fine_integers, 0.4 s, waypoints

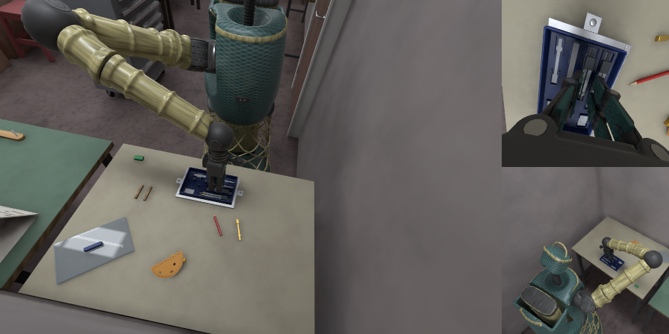R 608 -84 51, 11 -4 -99, 98 -19 12, 19. Base. Camera 1061 -32 776, -60 8 -80, 0 99 10
60847,-8401,5059,23421,19374,940,1884,0,0,0

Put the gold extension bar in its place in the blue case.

66743,-4984,8063,27551,13947,741,3288,-23,0,0
